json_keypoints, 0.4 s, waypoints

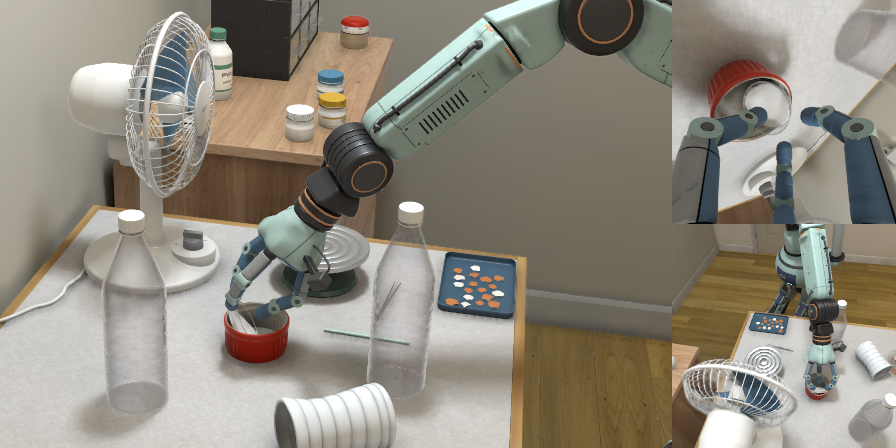R 477 565 819, 39 40 -83, 65 52 55, 40, tips 0 -28 147, 24 14 147, -24 14 147. Camera -472 1468 1596, 59 -67 -45, -73 -68 5
{"arm": {"points": [430.0, 517.8, 918.4, 457.2, 549.9, 802.1, 496.4, 580.7, 835.1], "thumb": [0.0, -28.0, 147.1], "index": [23.7, 14.3, 147.0], "middle": [-24.2, 14.2, 146.7]}}

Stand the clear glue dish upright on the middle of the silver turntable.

{"arm": {"points": [437.4, 522.6, 906.3, 473.1, 560.8, 795.9, 497.8, 588.1, 822.7], "thumb": [0.0, -19.3, 147.1], "index": [16.8, 9.2, 147.1], "middle": [-18.2, 10.1, 146.7]}}
